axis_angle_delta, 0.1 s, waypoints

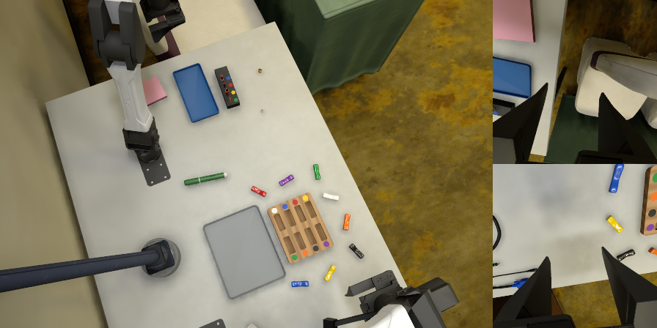R 397 -296 117, -2 1 -100, 2 100 1, 75. L 197 614 99, -2 -6 -100, 0 100 -6, 75. Camera 198 -125 1061, 10 26 -96, 93 -38 0

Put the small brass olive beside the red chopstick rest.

stay
